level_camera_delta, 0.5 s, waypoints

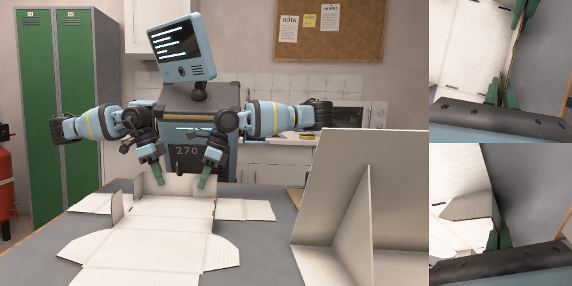R -159 250 826, 36 93 -6, 4 5 100, 2. L -34 254 816, -34 94 -6, 2 7 100, 12. Base. Camera 300, 0 15 99, 100 -2 0

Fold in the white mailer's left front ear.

R501501501499499502498 L498497497501500501499 B500500500
